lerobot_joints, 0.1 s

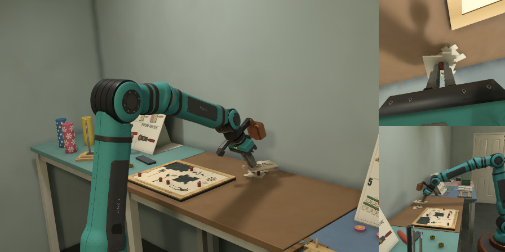R joints -25 9 105 -13 37 23, 767 303 846, 50 9 -86, -19 98 -1, 11. Camera -192 -1254 1466, 40 88 -24, 90 -43 -7
{"j1.pos": -25.4, "j2.pos": 8.8, "j3.pos": 105.0, "j4.pos": -12.7, "j5.pos": 37.1, "j6.pos": 22.8, "grip.pos": 10}

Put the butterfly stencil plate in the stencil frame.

{"j1.pos": -26.2, "j2.pos": 7.9, "j3.pos": 106.0, "j4.pos": -3.0, "j5.pos": 35.5, "j6.pos": 5.2, "grip.pos": 0}
